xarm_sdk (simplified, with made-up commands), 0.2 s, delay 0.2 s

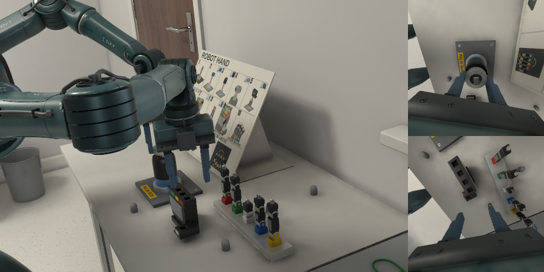R 380 -322 147, 1 0 -100, 91 -42 1, 56. L 455 -70 120, 0 0 -100, 91 -42 0, 45. Base. Camera -57 -1090 567, 50 79 -36, 82 -56 -10
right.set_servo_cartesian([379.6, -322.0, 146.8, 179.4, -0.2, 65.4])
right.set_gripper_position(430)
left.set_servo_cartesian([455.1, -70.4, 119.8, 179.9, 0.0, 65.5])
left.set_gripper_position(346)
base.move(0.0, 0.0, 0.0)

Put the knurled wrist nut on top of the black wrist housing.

right.set_servo_cartesian([379.5, -321.8, 147.0, 179.4, -0.2, 65.4])
left.set_servo_cartesian([454.3, -70.7, 111.4, 180.0, 0.0, 48.3])
left.set_gripper_position(270)
